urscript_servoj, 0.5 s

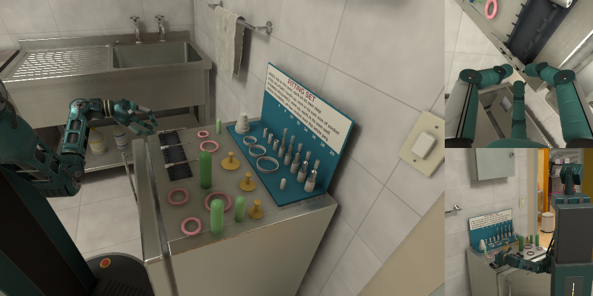R joints -110 15 103 -80 -79 -119, 134 467 54, 60 40 -70, -58 -39 -72, 21, tips 0 -19 152, 16 9 153, -16 9 153. Torso joints 613. Base. Camera 600 -256 588, -19 77 -61, 97 25 2
servoj([-1.9154, 0.2531, 1.7939, -1.3904, -1.3856, -2.0734])
rq_move(219)
set_thumb([0.000, -0.019, 0.152])
set_index([0.016, 0.009, 0.153])
set_middle([-0.016, 0.009, 0.153])
set_torso([0.613])
set_base([0.000, 0.000, 0.0000])

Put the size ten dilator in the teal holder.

servoj([-1.8884, 0.2558, 1.7644, -1.3747, -1.3642, -2.0520])
set_thumb([0.000, -0.018, 0.152])
set_base([0.000, 0.000, -0.0005])
